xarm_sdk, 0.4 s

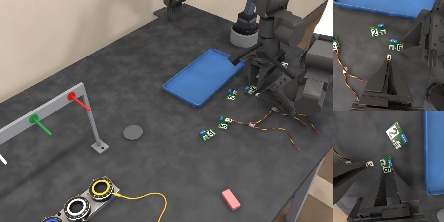R 193 191 17, 5 9 -99, 5 -99 -9, 24. L 222 239 27, 2 -51 -86, -100 -5 0, 9. Camera 871 606 652, -45 -56 -69, -74 67 -5
right.set_servo_cartesian([192.8, 190.7, 17.2, -174.8, -3.1, 2.4])
right.set_gripper_position(269)
left.set_servo_cartesian([221.7, 238.7, 27.2, 179.9, -30.4, -87.3])
left.set_gripper_position(100)

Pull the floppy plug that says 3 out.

right.set_servo_cartesian([193.8, 191.2, 14.8, -179.2, -3.4, 2.7])
right.set_gripper_position(156)
left.set_gripper_position(0)
